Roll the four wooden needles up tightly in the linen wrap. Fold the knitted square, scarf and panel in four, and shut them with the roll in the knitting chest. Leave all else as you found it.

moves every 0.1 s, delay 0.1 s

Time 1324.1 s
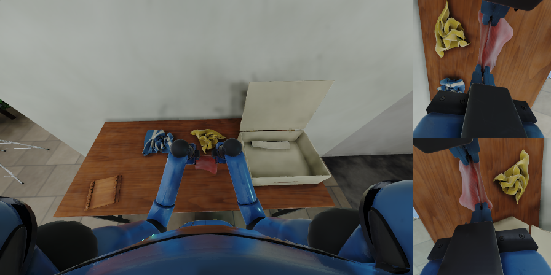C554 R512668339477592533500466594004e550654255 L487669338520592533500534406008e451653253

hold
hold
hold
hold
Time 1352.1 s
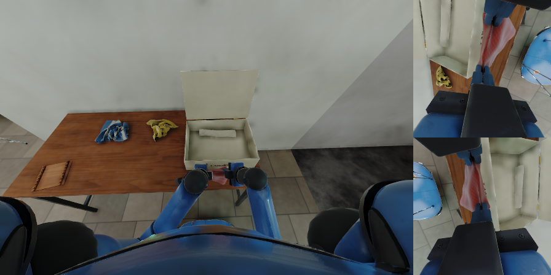C554 R524663316470583547496450586004e561651220 L498662315512586550504550414006e444654236

hold
hold
hold
hold
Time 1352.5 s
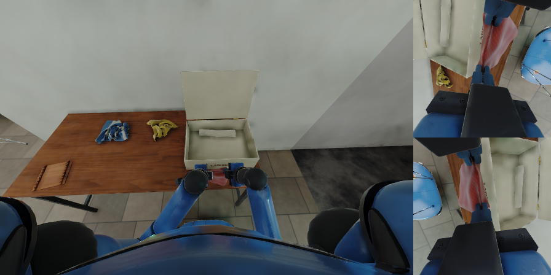C554 R524662316470583547496450586004e561651221 L498662315512586550504550414006e444654237

hold
hold
hold
hold
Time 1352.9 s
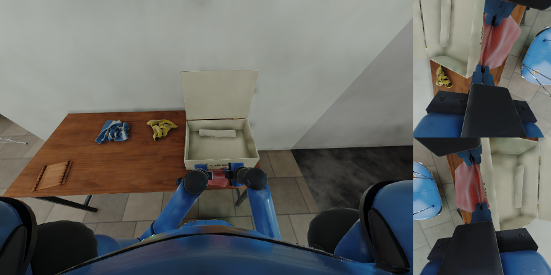C554 R524662316470583547496450586004e561651221 L498662315512586550504550414006e444654237

hold
hold
hold
hold
